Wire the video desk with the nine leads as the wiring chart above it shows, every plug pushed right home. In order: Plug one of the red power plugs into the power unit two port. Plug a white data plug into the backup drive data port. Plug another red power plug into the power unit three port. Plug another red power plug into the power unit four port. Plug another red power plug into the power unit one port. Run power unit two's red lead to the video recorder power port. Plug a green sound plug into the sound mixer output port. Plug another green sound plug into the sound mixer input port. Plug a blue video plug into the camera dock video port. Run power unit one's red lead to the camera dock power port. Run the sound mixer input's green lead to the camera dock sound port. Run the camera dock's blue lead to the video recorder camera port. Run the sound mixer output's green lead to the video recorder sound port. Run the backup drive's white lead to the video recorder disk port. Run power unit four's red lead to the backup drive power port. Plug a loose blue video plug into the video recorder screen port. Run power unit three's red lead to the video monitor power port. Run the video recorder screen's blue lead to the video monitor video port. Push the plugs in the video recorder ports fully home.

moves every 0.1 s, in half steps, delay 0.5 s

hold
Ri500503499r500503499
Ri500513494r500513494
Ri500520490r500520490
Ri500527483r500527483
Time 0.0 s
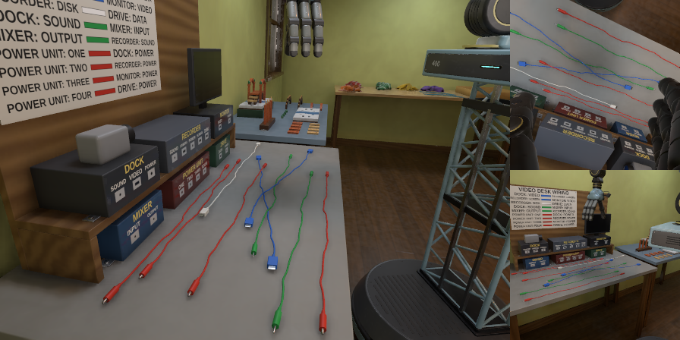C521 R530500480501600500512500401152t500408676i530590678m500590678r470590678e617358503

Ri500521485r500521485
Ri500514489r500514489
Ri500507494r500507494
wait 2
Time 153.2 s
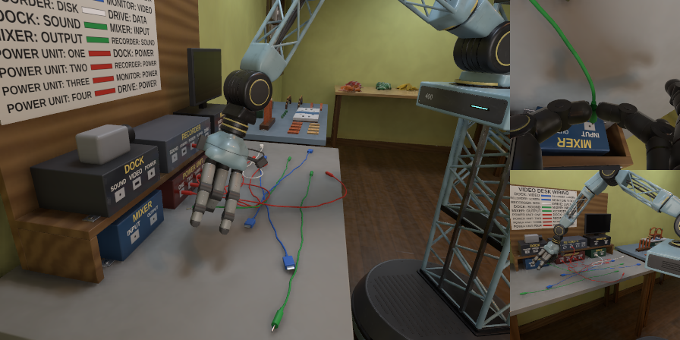C521 R475587415466592478520484403004t500484658i530596675m500511661r470597675e563437468

R446518513502510501500
R465506512t500518487i500498500m500471479r500499500
Rt500516489m500474482r500498500
R501500498t500513491i500496502m500478486r500496501
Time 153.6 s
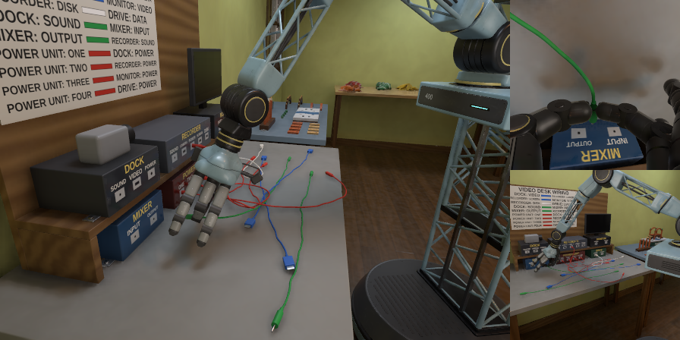C521 R469595417463592487492482402004t500484658i530596676m500511661r470595676e563445456

Rt500510493i500496502m500484490r500496502
Rt500510494i500498501m500484491r500499501
Ri500501499r500501500
hold
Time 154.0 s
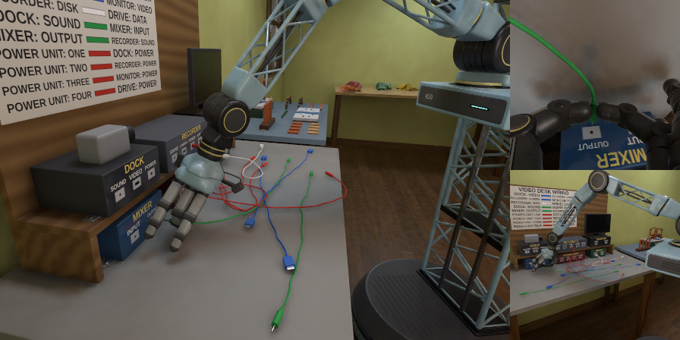C521 R460599420462592490484483403004t500484658i530594677m500511661r470594677e560451456

Ri500503499r500502499
hold
R495500501
R483498506
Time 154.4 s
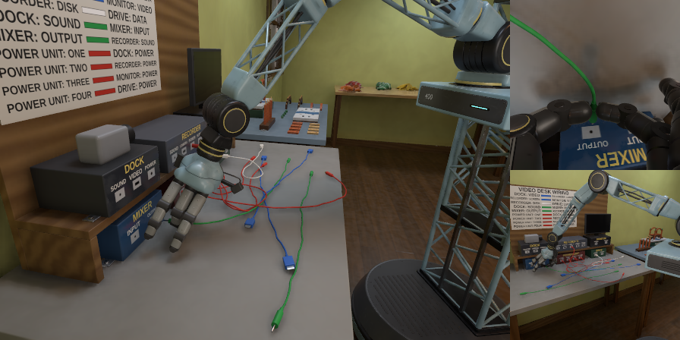C521 R460599419461592490484483403004t500484658i530590678m500511661r470591678e560451456

R474498508497498501500
R475498507
R481498505
R485498503
R487500502
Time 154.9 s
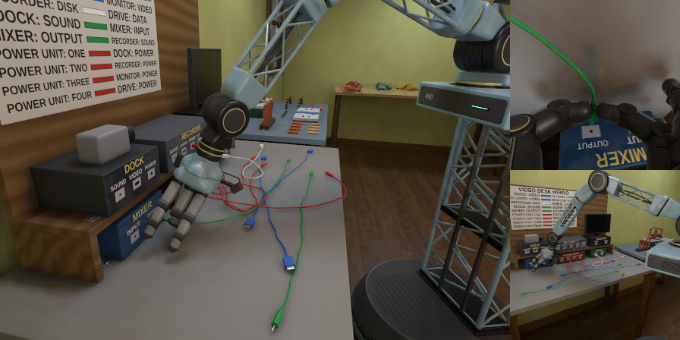C521 R459599420461592490484483403004t500484658i530594677m500511661r470593677e560451456

R489502503
R487498502
R487496502t500512492i500501499m500482488r500501499
R490494501t500514491m500479486
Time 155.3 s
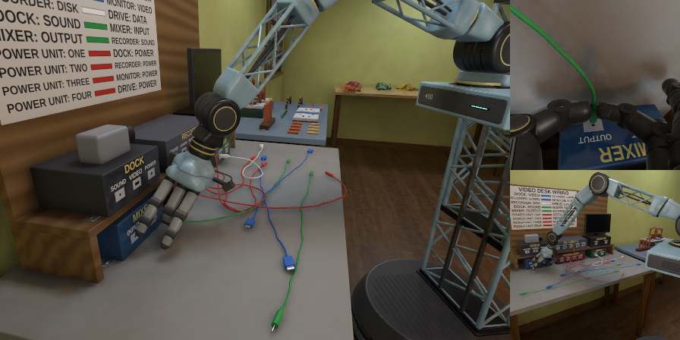C521 R454598421461591489485482403004t500484658i530594677m500511661r470593677e558454460

Rt500515490m500476484
Rt500517488m500473481
Rt500519487m500471479
Rt500520486m500470477
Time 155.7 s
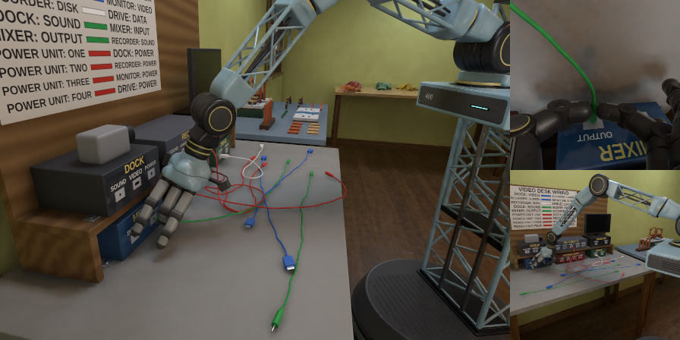C521 R452598421461591489485482403004t500484658i530594677m500511661r470593677e557456461

R496498502t500511493m500482489
R497500501t500501499m500498499
R499500502t500499500m500501500
Rt500499500
Rt500498500m500501500
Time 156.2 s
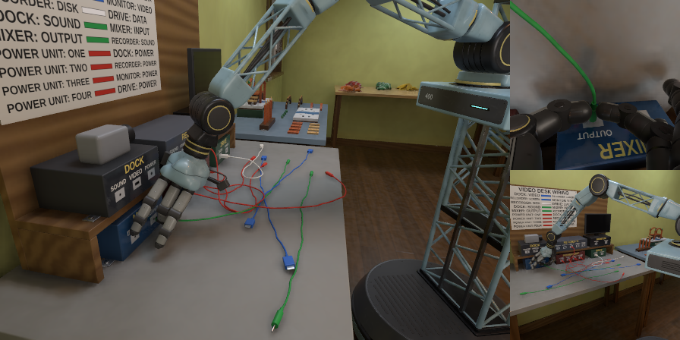C521 R452598421461592489485482403004t500484658i530595676m500511661r470594676e557456461

Rt500498500m500502500
Rt500495500i500502499m500505500r500502499
Rt500493500i500514493m500509499r500515492
Rt500495500i500520489m500507499r500517491
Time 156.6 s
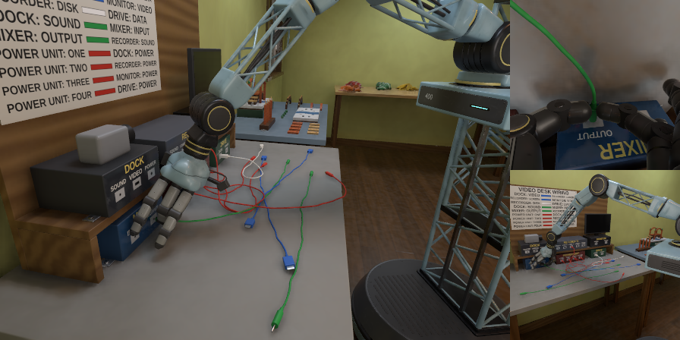C521 R451598421461591489485482403005t500483658i530595676m500512662r470594676e557456461

Rt500498500m500504499r500520488
R500502500502494501500i500515489r500513491
R497506501503482506500t500501500i500511491r500511492
R497508501503472511500t500505500i500509493m500497500r500508493
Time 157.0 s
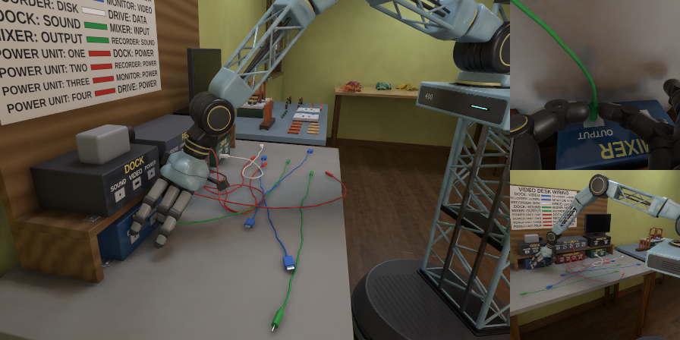C521 R451598421461591489485482403014t500479658i530599674m500517661r470599674e557456461

R496510502502468513500t500506500i500505496m500495500
R497508501500472512500m500495500
R499506502499484506500t500503500m500495500
R500500500499494502500t500503500m500495500
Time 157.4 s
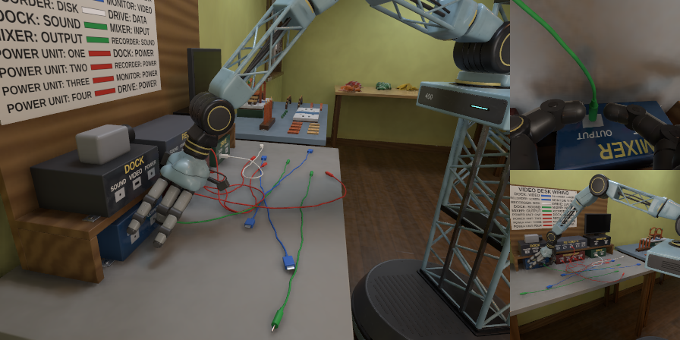C521 R451599421460591488491483402020t500477658i530620661m500520660r470619661e556456462

Rt500498500m500499499
R498500499t500504497i500500499m500491494r500499501
R497500501t500511493i500497503m500480487r500497503
Rt500518488i500494505m500472480r500494505
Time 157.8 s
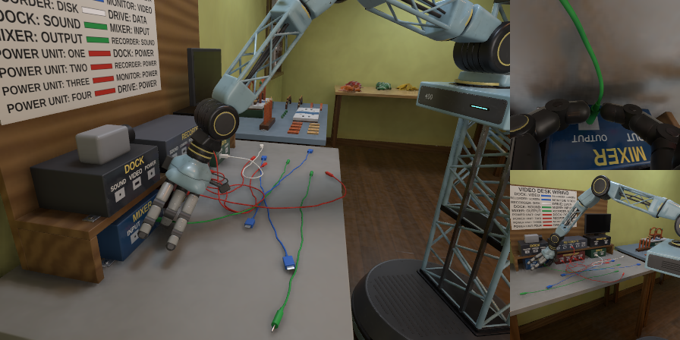C521 R451601421457588481511484402010t500482658i530623658m500516660r470624657e554457469

R497500501i500493506m500474483r500492506
Rt500519488i500492506m500474483r500492506
R497498501i500493505r500492506
Ri500495503r500492505
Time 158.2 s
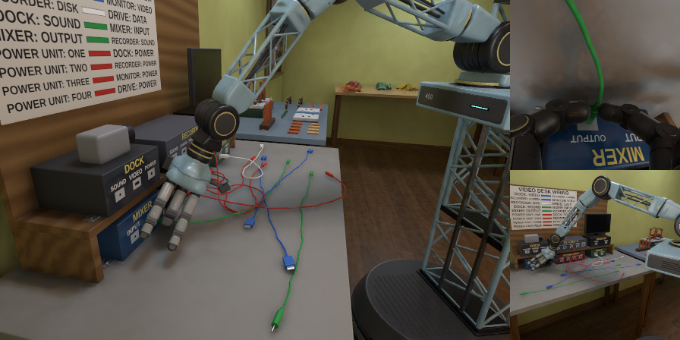C521 R451601421457588481512484402007t500483657i530621660m500513659r470624657e554457469

Rr500492505
Rr500492505
R497498498500502500500r500493504
R496498495501512498500i500505497r500493504
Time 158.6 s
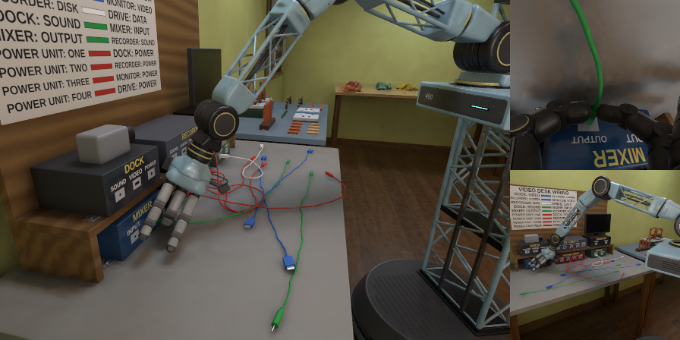C521 R450601421457588481511484402005t500484657i530610669m500511658r470614665e554457469

R494498494499518497500r500493504
R494498494499516497500
R490498497501512498500m500474484r500494503
R487498499
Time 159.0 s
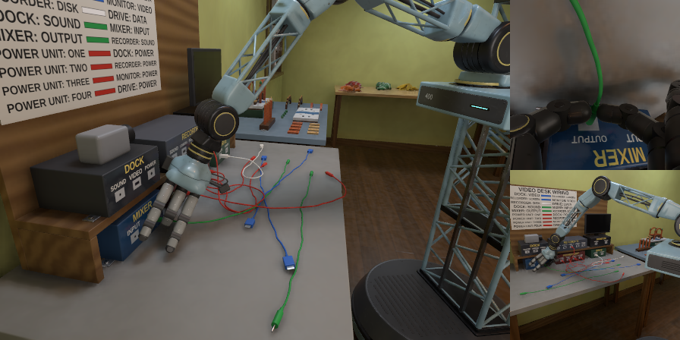C521 R450601421457588481511484402005t500484657i530603674m500512658r470605670e554457469

R482496499
R480496502
R477496503
Rm500473482
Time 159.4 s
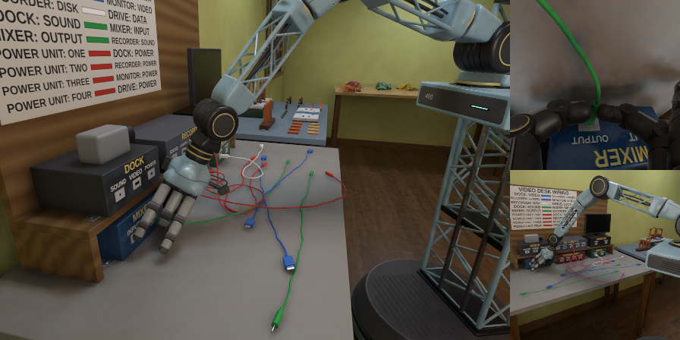C521 R450601421457589486499484401004t500484657i530607671m500512658r470597675e556457462

hold
hold
R493498500t500511494m500482490
R498500499t500502499m500496499
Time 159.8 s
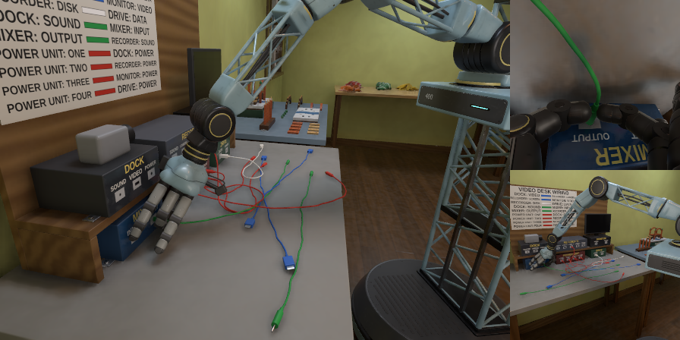C521 R448601421457589487498484401004t500484657i530608671m500512658r470595676e555459462

Rt500499500m500499500
Rm500500499
Rt500500499m500500499
Rt500499500
R499500502t500496500m500503500
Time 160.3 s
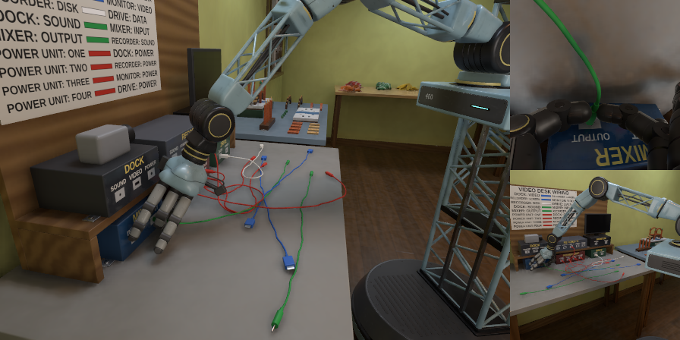C521 R448601421456589487498484401005t500483657i530608671m500512658r470595676e556458461

Rt500495500i500508495m500506501r500513493
Rt500495501i500511492m500508502r500520489
Rt500498500i500509493m500504501r500518490
R502498501t500500501r500514490
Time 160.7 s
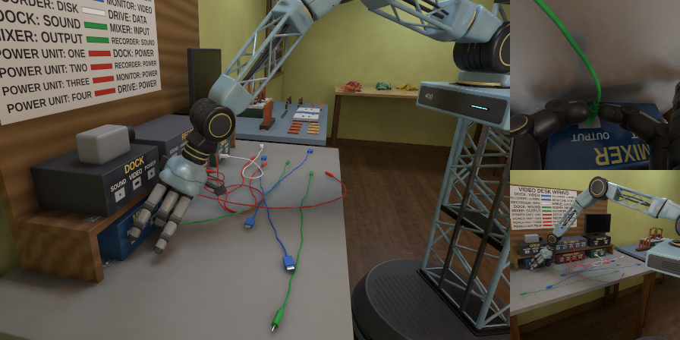C521 R448601421456589487498484401008t500482657i530608671m500513658r470595676e556458461

R508486498i500505496r500511491
R519470495500498500500r500509493
R537452484500492500500
R548444472501482498500i500505495r500502498
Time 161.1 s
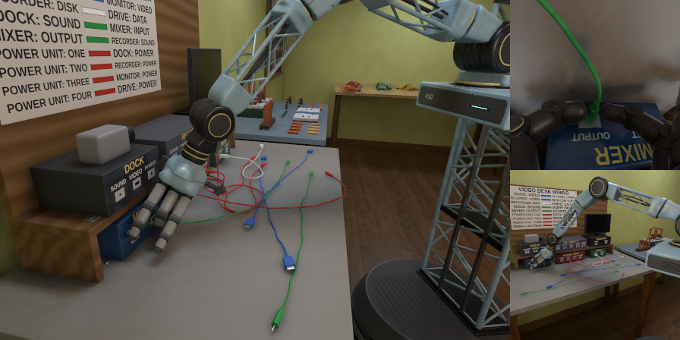C521 R448601421456589487498484401018t500477657i530613667m500519659r470606670e555459462

R555462456501472498500i500505496
R559486441501466498500i500505496
R561508429504464498500r500501499
R559514425504464498500i500503497
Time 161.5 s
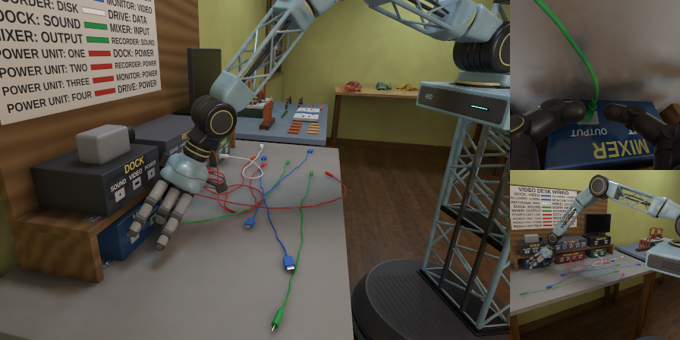C521 R451597420456589486499484401020t500477658i530619662m500520660r470624658e558452462

R563518426501462498500
R564518428501462498500
R569514427501462498500
R576510424501462498500
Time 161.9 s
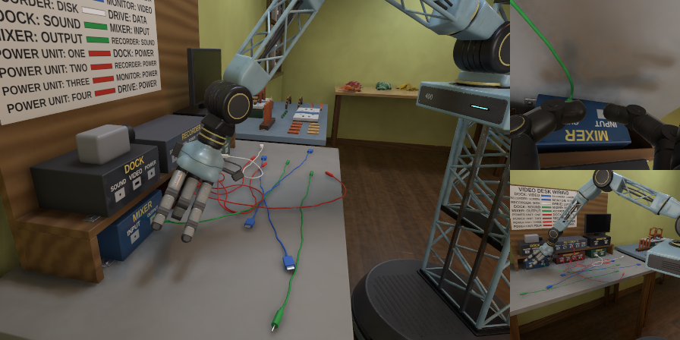C521 R463590409461589478520485403020t500477658i530623659m500520660r470624657e560445465

R578504427500464500500
R577496429502464501500e504498489
R579490430503464499500e505496491
R576486431503464499500e502498497
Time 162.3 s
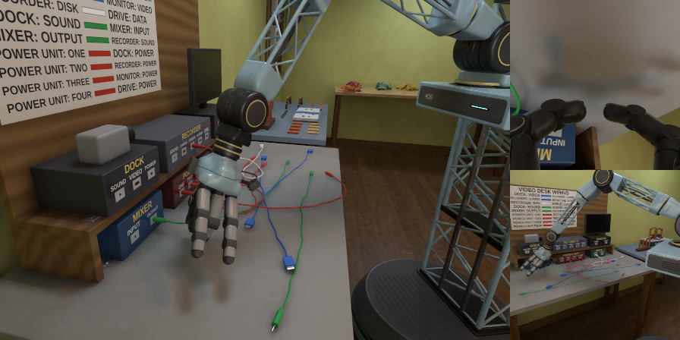C521 R476594394468590471545487412020t500477658i530625657m500520660r470625657e559447465

R574482434501462498500e499500502
R573484436500462500500e497506501
R567496439500464500500
R558512448502466501500
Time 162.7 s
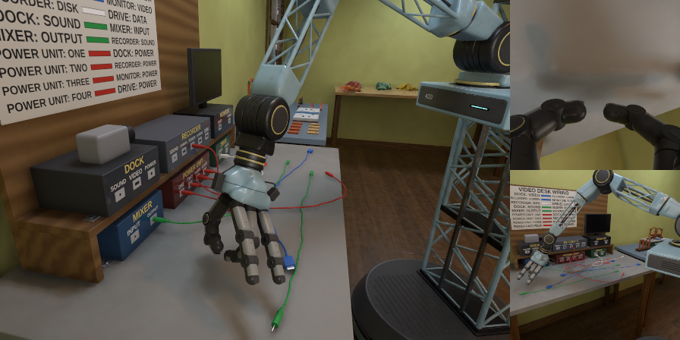C521 R493594378477591465567489427020t500477658i530625657m500520660r470625657e560447463

R536532465503474499500
R519546483501482498500
R505534496
R500512500
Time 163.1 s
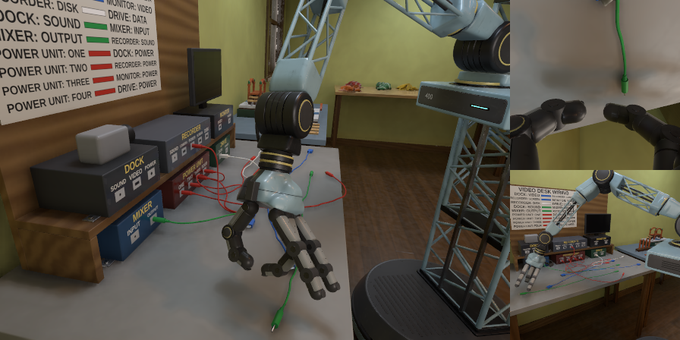C521 R507591365486591462583490445020t500477658i530625657m500520660r470625657e560447462

hold
hold
R501518503
R501534503
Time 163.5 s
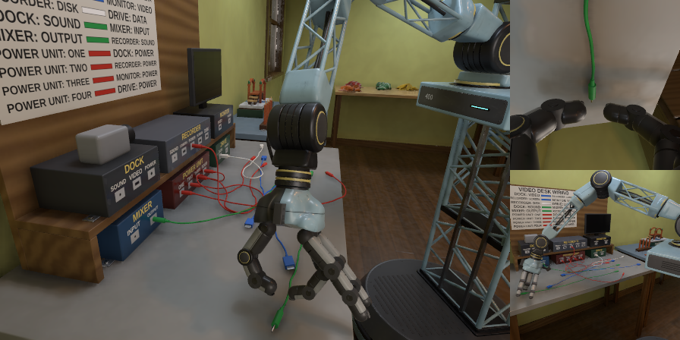C521 R516599357494592461593491463020t500477658i530625657m500520660r470625657e557456460

R502540501
R500530500
R501520503
R501512503t500502500m500499500
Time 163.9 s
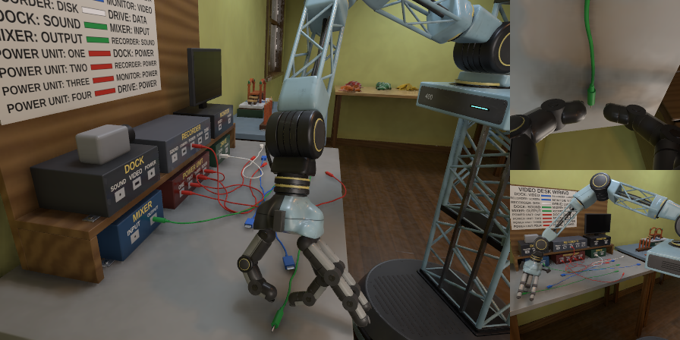C521 R516599357494592461592490463020t500477658i530625657m500520660r470625657e557456460

R501514503t500504501m500496501
R503514502
Rm500495500
Rt500502502m500495500
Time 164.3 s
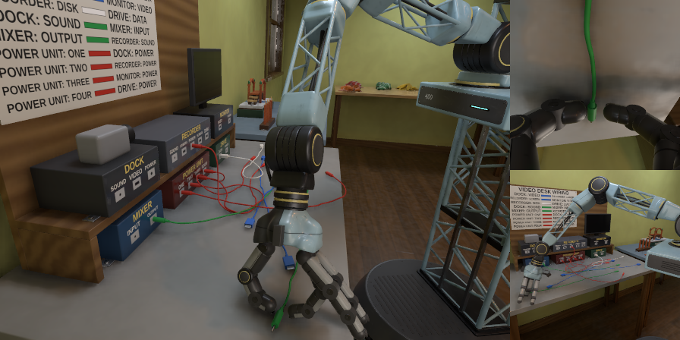C521 R516606357494592460592490463019t500478657i530625657m500520660r470625657e556461459

Rm500495500
Rt500502502m500495500
Rt500499502m500499500
Rt500504498i500497503m500489493r500497503
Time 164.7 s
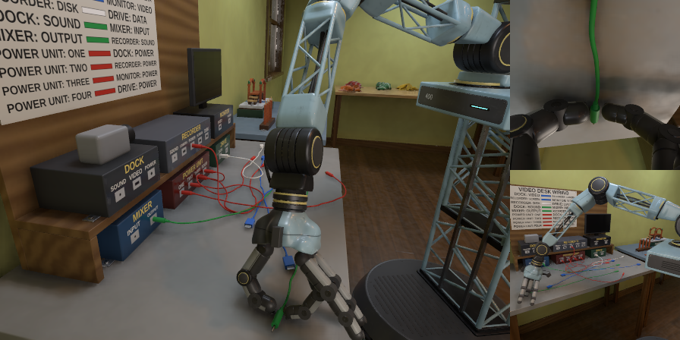C521 R515606357493592461593491463013t500481656i530625657m500517660r470625657e556461459

Rt500511494i500493506m500479486r500494505
Rt500516490i500493506m500472479r500493506
Rt500516491i500492506r500492506
R504512500t500517491i500492506m500471479r500492506
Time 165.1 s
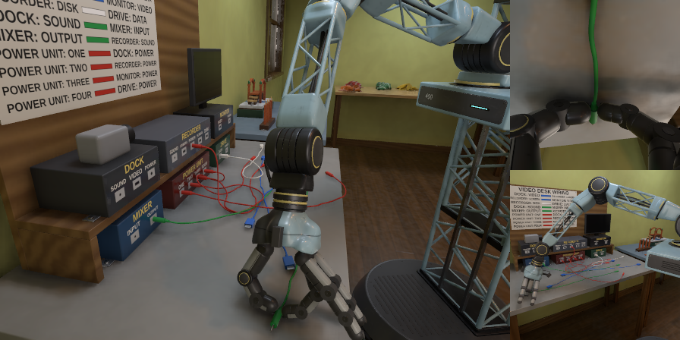C521 R515606357493592461593491463006t500483656i530625657m500513661r470625657e556461458

Rr500492506
Ri500492506r500492505
Rr500492505
Rr500492505
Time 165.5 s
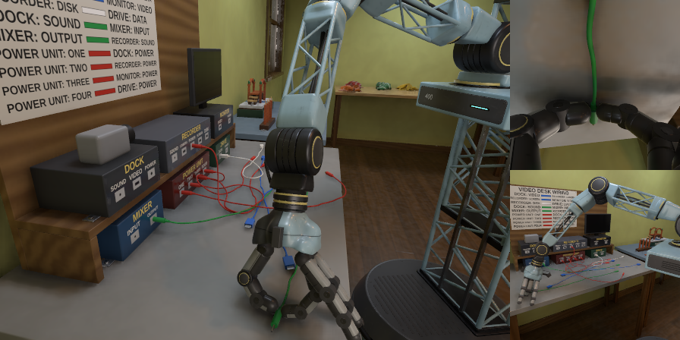C521 R515606357493592461593491463005t500483655i530620661m500512660r470620661e556461458

Ri500492506r500492505
R502512501r500492504
R502504501
R502496501r500496502
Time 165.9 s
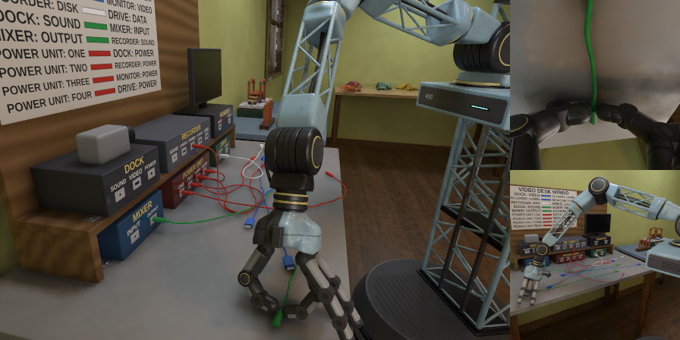C521 R516606357494592461592490463005t500483656i530618663m500511660r470609669e555462459

R500486500i500492506r500497501
R499472502
R500458500t500517489i500492505
R500450500t500515491i500493504m500475482r500498501
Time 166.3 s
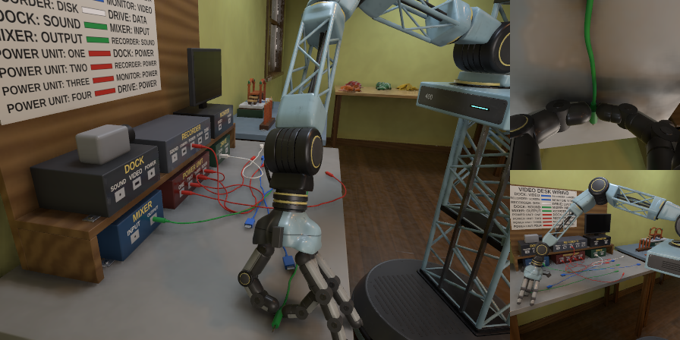C521 R516606357494592461592490463005t500483656i530618663m500511660r470600674e555462459

R500464500t500511493i500492505m500480486r500494503
Rt500508495i500492505m500485490
Rt500507496i500494503m500486491r500498501
Ri500499500r500502499
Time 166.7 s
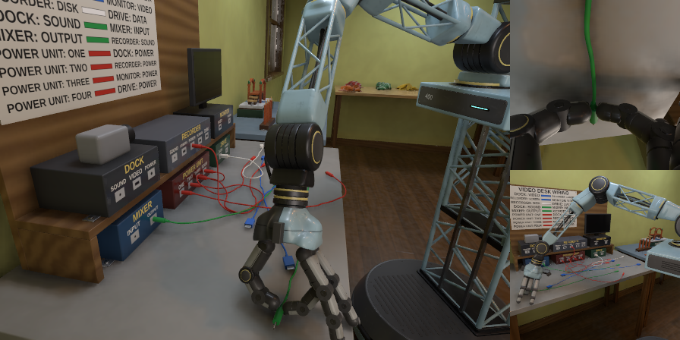C521 R516602358494592461592490463004t500484657i530610669m500511661r470595676e556458460

hold
R500496500t500508496i500499500r500503499
R497478501500506500500
R489458503500512500500
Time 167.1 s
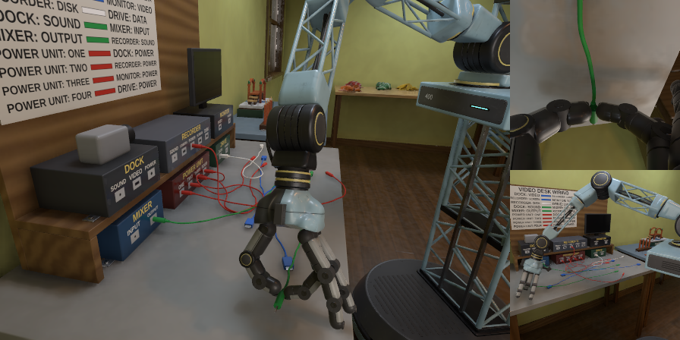C521 R516596358494592461592490463004t500484657i530602674m500511661r470590678e557454461

R471444511498522499500t500509495i500497501m500485490r500501499
R452444519499532497500t500511494m500482488
R438452524499536497500t500512493m500479486
R432460526499538497500t500514491m500476483
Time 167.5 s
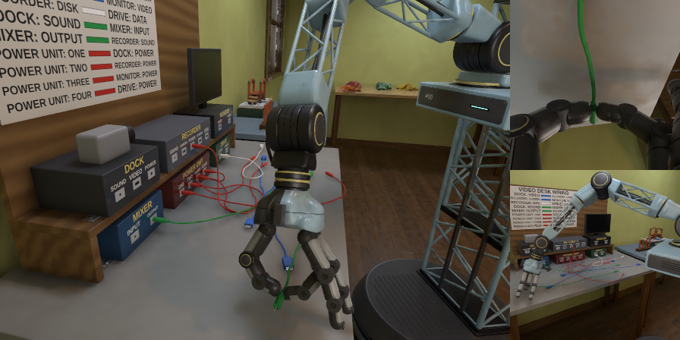C521 R516596357494592461592490463005t500483657i530599675m500511661r470593677e558453461

R424468533501538498500t500516490m500474481
R420468535501540498500t500518488m500471478
R417470540499540497500
R414470545498538499500t500519488m500469478
